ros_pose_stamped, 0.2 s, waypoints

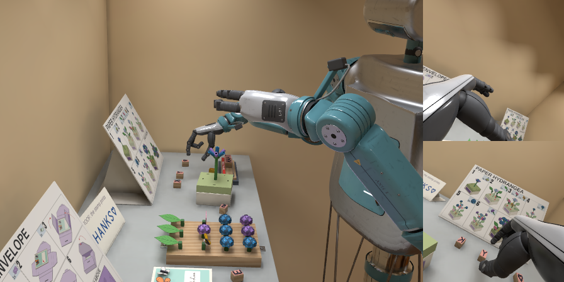R 384 -626 95, 35 19 -92, 90 -33 28, 25, tips 15 19 124, 15 75 126, 6 43 74. L 496 131 498, -19 -97 -13, -98 19 1, 96, tips 15 12 123, 21 -106 124, 4 -106 125. Base. Camera 825 931 705, -29 -90 -32, -96 29 4
right_pose: {position: {x: 0.3842, y: -0.6263, z: 0.0952}, orientation: {x: 0.791, y: 0.577, z: 0.203, w: 0.028}}
right_gripper: {position: 0.0254}
right_thumb: {thumb_x: 0.0150, thumb_y: 0.0187, thumb_z: 0.1243}
right_index: {index_x: 0.0154, index_y: 0.0751, index_z: 0.1256}
right_middle: {middle_x: 0.0064, middle_y: 0.0430, middle_z: 0.0743}
left_pose: {position: {x: 0.4956, y: 0.1305, z: 0.4982}, orientation: {x: 0.482, y: -0.577, z: 0.416, w: 0.512}}
left_gripper: {position: 0.0960}
left_thumb: {thumb_x: 0.0151, thumb_y: 0.0119, thumb_z: 0.1231}
left_index: {index_x: 0.0212, index_y: -0.1056, index_z: 0.1243}
left_middle: {middle_x: 0.0041, middle_y: -0.1062, middle_z: 0.1253}
base: {forward: 0.0000, left: 0.0000, turn_left: 0.000}

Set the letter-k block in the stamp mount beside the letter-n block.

right_pose: {position: {x: 0.4182, y: -0.6186, z: 0.0924}, orientation: {x: 0.792, y: 0.571, z: 0.207, w: -0.062}}
right_gripper: {position: 0.0248}
right_thumb: {thumb_x: 0.0151, thumb_y: 0.0186, thumb_z: 0.1243}
right_index: {index_x: 0.0154, index_y: 0.0745, index_z: 0.1256}
right_middle: {middle_x: 0.0064, middle_y: 0.0430, middle_z: 0.0744}
left_pose: {position: {x: 0.4958, y: 0.1305, z: 0.4986}, orientation: {x: 0.483, y: -0.577, z: 0.416, w: 0.511}}
base: {forward: -0.0001, left: -0.0001, turn_left: 0.000}
